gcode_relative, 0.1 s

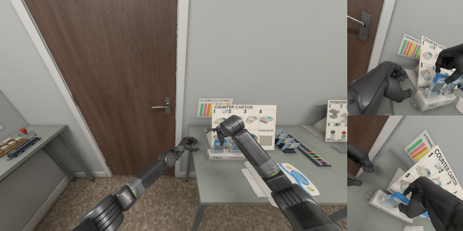R 515 -372 953, -4 -20 -98, 97 -25 1, 12, tips 15 27 124, 16 63 125, 7 44 65, -10 42 58, -22 41 52. L 552 -247 903, 1 -91 -42, -96 12 -27, 30, tips 15 -24 125, 21 -69 126, 4 -69 125, -12 -70 122, -27 -72 109. Base. Camera 90 -19 1439, 83 -15 -54, -18 -98 0

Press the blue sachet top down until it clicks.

T1 G91 G1 X0.0 Y0.0 Z0.0 A0.0 B0.0 C0.0 S11.2
T1 M100 (thumb) -0.1 1.7 0.5
T1 M100 (middle) 0.0 0.0 2.6
T1 M100 (ring) 0.0 -0.9 2.0
T1 M100 (little) 0.1 -0.7 1.5
T2 G91 G1 X0.0 Y0.0 Z0.0 A0.0 B0.0 C0.0 S29.4
